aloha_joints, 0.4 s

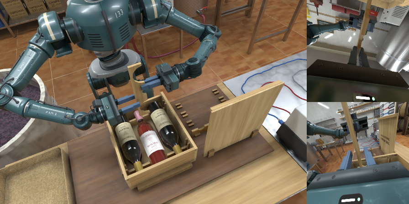R joints 71 49 -93 104 5 36 -115, 427 -10 270, -1 100 1, 100 1 0, 35. L joints 49 49 -54 109 145 -43 105, 426 33 334, -1 -100 1, 100 -1 0, 8. Torso joints 463. Base. Camera 950 -92 876, -61 18 -77, 39 92 -9
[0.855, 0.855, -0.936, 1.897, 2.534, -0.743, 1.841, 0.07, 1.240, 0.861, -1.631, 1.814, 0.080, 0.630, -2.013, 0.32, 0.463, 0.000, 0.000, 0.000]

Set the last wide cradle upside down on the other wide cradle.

[0.855, 0.856, -0.935, 1.898, 2.534, -0.743, 1.840, 0.00, 1.236, 0.843, -1.625, 1.813, 0.078, 0.612, -2.015, 0.32, 0.463, 0.000, 0.000, 0.000]
